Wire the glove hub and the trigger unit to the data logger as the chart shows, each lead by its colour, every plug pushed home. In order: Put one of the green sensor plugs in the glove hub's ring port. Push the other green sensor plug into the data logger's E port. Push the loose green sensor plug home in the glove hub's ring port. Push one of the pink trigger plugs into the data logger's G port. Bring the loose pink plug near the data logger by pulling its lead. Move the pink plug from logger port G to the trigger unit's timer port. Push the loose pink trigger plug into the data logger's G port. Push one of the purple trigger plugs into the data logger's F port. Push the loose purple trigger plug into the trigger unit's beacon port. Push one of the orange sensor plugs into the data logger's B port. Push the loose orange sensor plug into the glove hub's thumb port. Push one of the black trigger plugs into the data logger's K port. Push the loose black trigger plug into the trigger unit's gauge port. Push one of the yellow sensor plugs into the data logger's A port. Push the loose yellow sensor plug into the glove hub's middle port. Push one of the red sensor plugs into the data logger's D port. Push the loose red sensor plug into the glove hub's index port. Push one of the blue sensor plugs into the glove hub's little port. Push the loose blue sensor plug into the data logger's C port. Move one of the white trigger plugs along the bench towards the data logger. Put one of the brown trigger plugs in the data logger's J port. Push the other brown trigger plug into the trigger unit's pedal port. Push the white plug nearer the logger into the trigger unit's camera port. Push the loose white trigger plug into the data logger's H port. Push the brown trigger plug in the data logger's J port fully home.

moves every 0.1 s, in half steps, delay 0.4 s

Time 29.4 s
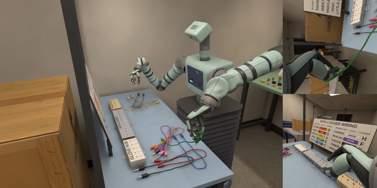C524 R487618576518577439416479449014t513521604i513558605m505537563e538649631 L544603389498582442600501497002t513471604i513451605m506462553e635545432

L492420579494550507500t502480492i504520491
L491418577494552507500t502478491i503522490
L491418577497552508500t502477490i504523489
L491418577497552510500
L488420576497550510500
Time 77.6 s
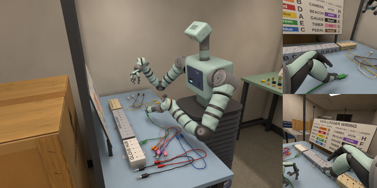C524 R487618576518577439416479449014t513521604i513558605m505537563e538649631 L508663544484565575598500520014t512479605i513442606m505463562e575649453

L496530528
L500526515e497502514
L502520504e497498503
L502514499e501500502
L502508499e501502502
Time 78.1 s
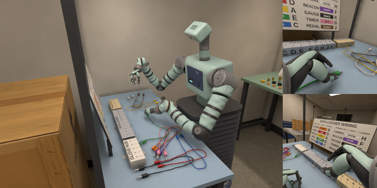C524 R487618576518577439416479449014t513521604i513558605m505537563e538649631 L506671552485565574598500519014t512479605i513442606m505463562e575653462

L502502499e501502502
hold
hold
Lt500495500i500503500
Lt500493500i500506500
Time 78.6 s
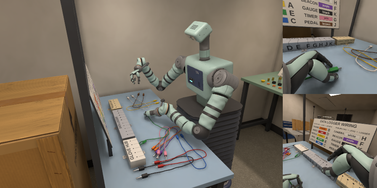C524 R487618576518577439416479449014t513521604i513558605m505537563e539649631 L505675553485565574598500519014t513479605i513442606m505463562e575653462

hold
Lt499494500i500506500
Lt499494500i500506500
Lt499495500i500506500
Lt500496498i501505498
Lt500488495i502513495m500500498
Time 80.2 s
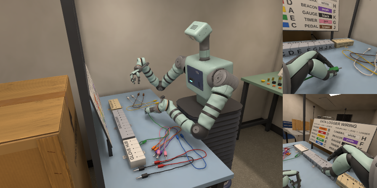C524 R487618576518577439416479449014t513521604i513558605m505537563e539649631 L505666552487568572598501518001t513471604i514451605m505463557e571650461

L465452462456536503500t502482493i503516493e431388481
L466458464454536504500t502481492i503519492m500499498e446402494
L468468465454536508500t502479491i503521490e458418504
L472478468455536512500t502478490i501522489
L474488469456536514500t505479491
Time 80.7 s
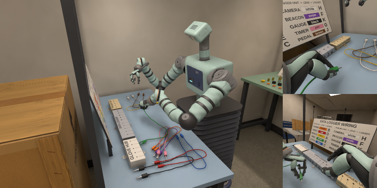C524 R487619576518577439416479449014t513521604i513558605m505537563e539649631 L497654543504589546599501489001t514470604i514451605m506463554e551624454

L474492469456536518500
L474494469457536522500
L477496471460536523500t508482493i501519492
L479496470461536527500t508484494i501517493
L479496470465536530500t507490497i499510496
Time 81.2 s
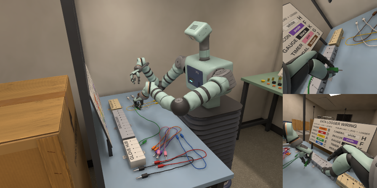C524 R487618576518577439416479449014t513521604i513558605m505537563e539649631 L488650533500600502589501455000t510469604i515451605m506462552e543607455

L478498468467534531500t505490497
L474502468472532531500t501490497i501509497
L466504471475528530500
L454508473482522525500t498489496i502511496
L447512476488516518500t498487495i502513495
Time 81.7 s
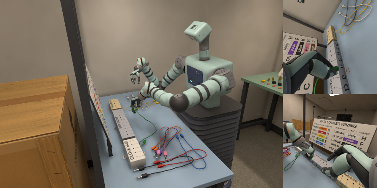C524 R487618576518577439416479449014t513521604i513558605m505537563e539649631 L480650524470591472569500427001t518470605i513451605m506462552e543604453

L453514480492510512500t499485494i503516494
L464514487497506508500t499483493i503518492
L477512492t499481492i504520491
L492508497t499479491i503522489
L499502498500500500500t498485494i501517493
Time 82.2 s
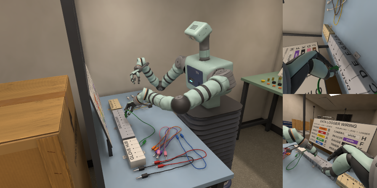C524 R487618576518577439416479449014t513521604i513558605m505537563e539649631 L466653517446577466553500415001t517470604i513451605m506462552e544605453

Lt498491497i501510496
hold
hold
hold
hold
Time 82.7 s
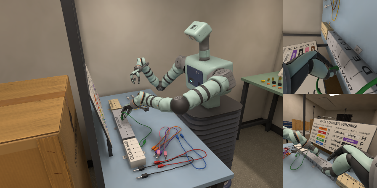C524 R487618576518577439416479449014t513521604i513558605m505537563e539649631 L462655516445576466552500415001t516470604i513451605m506462552e543607454

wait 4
L503496497
hold
hold
Lt498490497
hold
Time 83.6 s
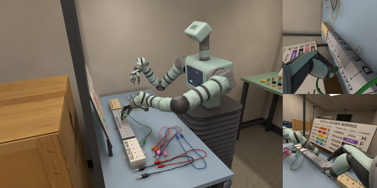C524 R487618576518577439416479449014t513521604i513558605m505537563e539649631 L462655516445577466552500415001t515470604i513451605m506462552e543606454

L504498500498500501500
L506500500494500502500
L508502499489500505500
L510502498487500505500
L509500501489500505500
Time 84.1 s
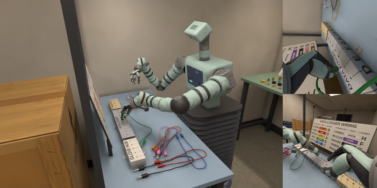C524 R487618576518577439416479449014t513521604i513558605m505537563e539649631 L463655516445576466552500415002t514470605i513451605m506462552e543607454

L507498501491500504500
L504498500
hold
hold
hold
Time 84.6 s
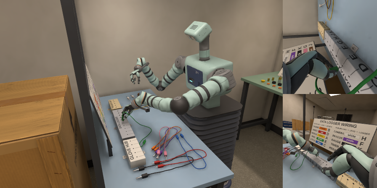C524 R487618576518577439416479449014t513521604i513558605m505537563e539649631 L464656516442571459552493415002t513471605i513451605m506462552e543608455

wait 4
L502498499503500501500
L503500501504500500500
L503500501504500500500
L500502500
L497502499503500501500
L497504499
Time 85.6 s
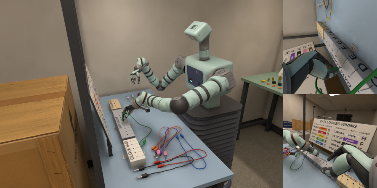C524 R487618576518577439416479449014t513521604i513558605m505537563e539649631 L464657516442570459552494415002t513471605i513451605m506462552e543608455

L500504500
L502504499
L504504498
hold
L504500498t502488496i502511496
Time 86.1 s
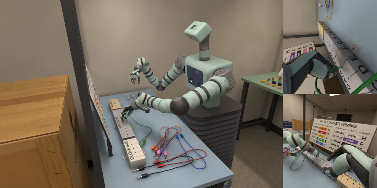C524 R487618576518577439416479449014t513521604i513558605m505537563e539649631 L463658516442571461552496415002t513471605i513451605m506462552e543610456

Lt502486495i502514495
Lt503484494i503516494
Lt503482493i503518493
Lt503480492i504520492
Lt503478490i504522490
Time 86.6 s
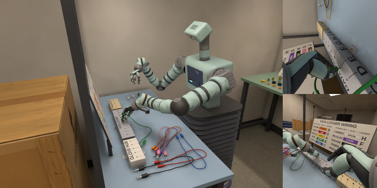C524 R487618576518577439416479449014t513521604i513558605m505537563e539649631 L463659516441571461552496415002t513470604i513451605m506462552e543610456

hold
hold
L500504496t504473486i506528485
L500510494t504471485i506529483
L501514493
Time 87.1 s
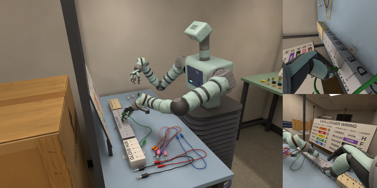C524 R487618576518577439416479449014t513521604i513558605m505537563e539649631 L463659516441571461552496415000t513470604i513451605m506462552e543610456

L503516492
L503518492
L501520493
L501518493
hold
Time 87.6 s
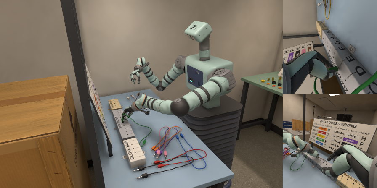C524 R487618576518577439416479449014t513521604i513558605m505537563e539649631 L463661516441571461552496415000t513469604i513451605m506462552e544611456

hold
L502508495
L502504495
L503500497t507472485e496490502
L502494499
L502492499
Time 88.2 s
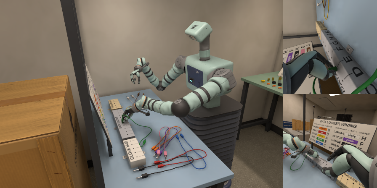C524 R487618576518577439416479449014t513521604i513558605m505537563e539649631 L463662516441571461552497415000t511468604i513450605m506462552e544612456

L504492498
L504492500t504478490i505524488
Lt502483493i503519491
Lt503480491i504522490
Lt503477489i505525487
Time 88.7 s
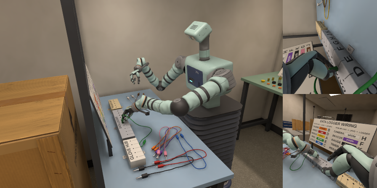C524 R487619576518577439416479449014t513521604i513558605m505537563e539649631 L463662516442571461552496415000t514469604i514451605m506462552e544611456

Lt503474488i504528485
Lt503472485i506530483
hold
hold
hold
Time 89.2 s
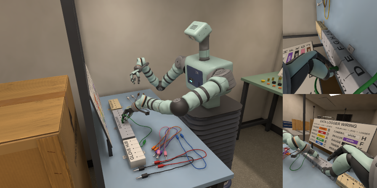C524 R487618576518577439416479449014t513521604i513558605m505537563e539649631 L463661516442571461552496415000t515469604i514451605m506462552e544610456

L504492498
hold
L503492501
hold
hold
hold
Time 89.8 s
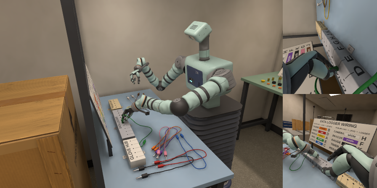C524 R487618576518577439416479449014t513521604i513558605m505537563e539649631 L463661516442571461552496415000t516469604i513451605m506462552e543610456

Lt501472485
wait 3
Lt500485494i503516493
Lt501500500i500501500
Lt500501500i500499500
Lt500501500i500498500
L504496498t500501499i500498499
Lt500502500i500498500
Lt498508500i499493500m500501504
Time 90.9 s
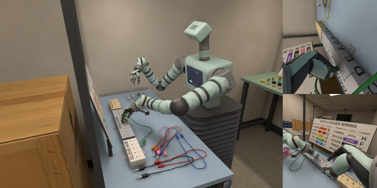C524 R487618576518577439416479449014t513521604i513558605m505537563e539649631 L463661516442571461552496415002t516471604i513450605m506462552e543610456

Lt497507500m500501503
Lm500501507
Lt498502500m500500504
hold
Lt499500500m500500502
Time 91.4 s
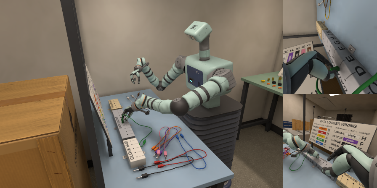C524 R487618576518577439416479449014t513521604i513558605m505537563e539649631 L463661516442571461552496415009t516476604i513445605m506463554e543610456

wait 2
L504490500m500500502
L510482504
L519470509
L528458515m500500501
L536450509503496497500
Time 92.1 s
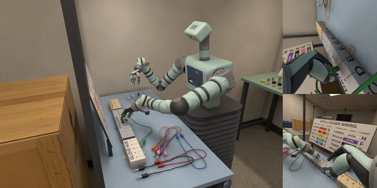C524 R487618576518577439416479449014t513521604i513558605m505537563e539649631 L463661516442571461552496415014t513479604i512442605m506463560e543610456

L543446495509490490500
L549446471517482484500
L556450447527474476500
L560452430534468471500
L562454418541464468500e552460422
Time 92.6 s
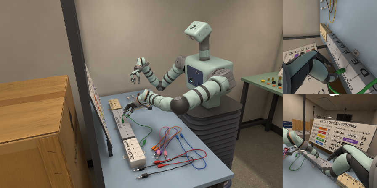C524 R487618576518577439416479449014t513521604i513558605m505537563e539649631 L470651518444573461554497416014t513479604i512442605m506464562e544605452

L559458417546464470500
L556460421547464472500
L553462424548464476500
L552466427552466479500
L554468426553466482500
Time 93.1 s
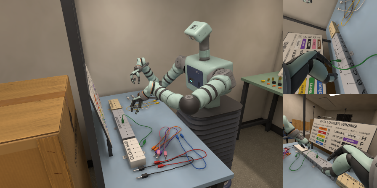C524 R487619576518577439416479449014t513521604i513558605m505537563e539649631 L486639502473593476575505434014t513479604i512442605m506464562e557596433

L556468425554468489500
L559466422552470494500
L563464418552470496500
L564464420549474497500
L560466425542478502500
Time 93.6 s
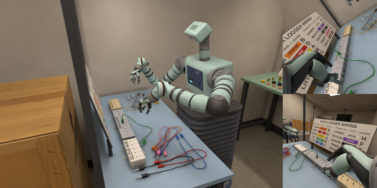C524 R487618576518577439416479449014t513521604i513558605m505537563e539649632 L501630483493598518593513466014t513479604i512442605m506464562e584591415

L548472437532482504500
L532480457520488502500
L516488476512494502500
hold
L503498497502498499500
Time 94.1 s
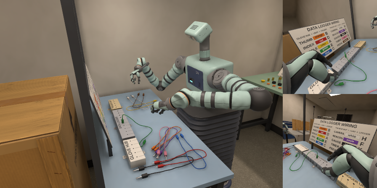C524 R487618576518577439416479449014t513521604i513558605m505537563e538649631 L518620463485582556598520497014t513479604i512442605m506464562e616577412

hold
L503496501
hold
hold
L496508506495502498500
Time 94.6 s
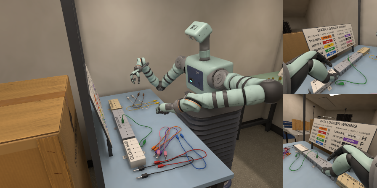C524 R487618576518577439416479449014t513521604i513558605m505537563e538649631 L520619458482577561598521503014t513479604i512442605m506464562e620574413

L486522514486504497500
L476542525474506494500
L465556536462510492500
L455558542451512492500
L451558544443514493500
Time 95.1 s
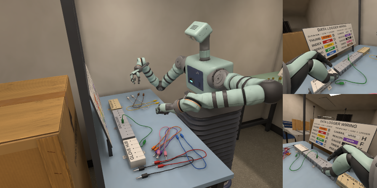C524 R487618576518577439416479449014t513521604i513558605m505537563e538649631 L519620459483579559598520501014t513479604i512442605m506464562e617577412

L455554542444516495500
L458552541447516498500
L465556536455514501500
L472564531464512502500
L478564524472510501500
